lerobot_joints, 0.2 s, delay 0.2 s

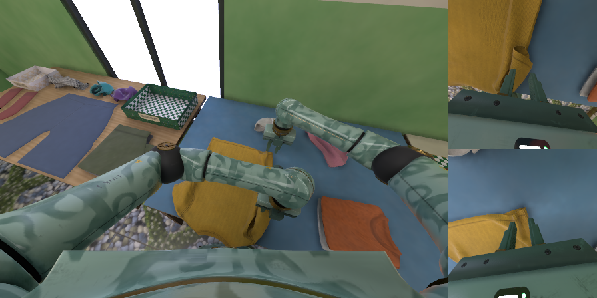R joints 63 34 -70 81 96 -104 -86, 518 -211 837, -2 0 -100, -30 -95 0, 25. L joints 66 -15 -98 88 96 -110 -57, 261 -150 844, 0 1 -100, -30 -95 -1, 28. Torso joints 344. Base. Head 0 54. Camera 137 0 1370, 58 0 -81, 0 -100 0
{"right_j1.pos": 63.0, "right_j2.pos": 33.6, "right_j3.pos": -70.0, "right_j4.pos": 81.4, "right_j5.pos": 96.5, "right_j6.pos": -104.4, "right_j7.pos": -85.8, "right_grip.pos": 23, "left_j1.pos": 65.8, "left_j2.pos": -15.1, "left_j3.pos": -98.1, "left_j4.pos": 87.6, "left_j5.pos": 96.1, "left_j6.pos": -109.5, "left_j7.pos": -57.0, "left_grip.pos": 26, "t1.pos": 344.0, "forward.pos": 0.0, "left.pos": 0.0, "turn_left.pos": 0.0, "pan.pos": 0.0, "tilt.pos": 54.4}

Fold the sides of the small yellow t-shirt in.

{"right_j1.pos": 62.1, "right_j2.pos": 32.8, "right_j3.pos": -70.0, "right_j4.pos": 79.9, "right_j5.pos": 94.8, "right_j6.pos": -103.0, "right_j7.pos": -87.0, "right_grip.pos": 23, "left_j1.pos": 65.5, "left_j2.pos": -17.2, "left_j3.pos": -99.8, "left_j4.pos": 84.6, "left_j5.pos": 96.3, "left_j6.pos": -110.5, "left_j7.pos": -56.5, "left_grip.pos": 26, "t1.pos": 344.0, "forward.pos": 0.2, "left.pos": 0.0, "turn_left.pos": 0.0, "pan.pos": 0.0, "tilt.pos": 54.4}
